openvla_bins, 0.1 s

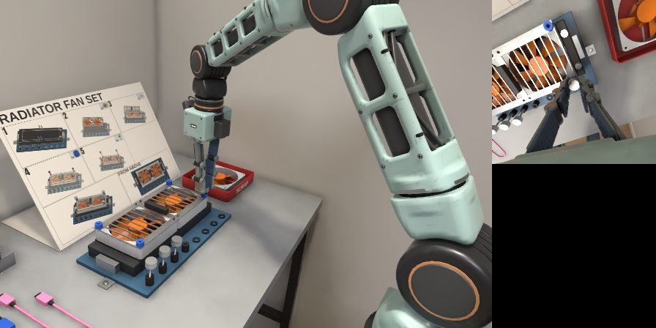R -98 43 843, -9 90 42, 57 -30 77, 19. Base. Camera 505, 9 -90 -42

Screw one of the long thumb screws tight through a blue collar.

128 128 128 128 132 130 22 128 128 128
